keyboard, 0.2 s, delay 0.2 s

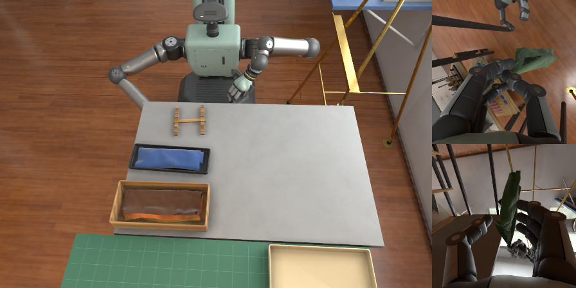R -122 1436 1024, 97 8 -22, 22 -1 97, 40, tips 0 -30 145, 23 28 146, 0 28 147, -23 28 147. L 37 1195 1011, -52 80 -30, 64 60 48, 0, tips 0 5 144, 23 8 143, 0 -9 150, -23 7 143. Base. Camera 1870, -3 84 54, 100 4 0

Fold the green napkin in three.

R> r17 w1 L> r18 w1
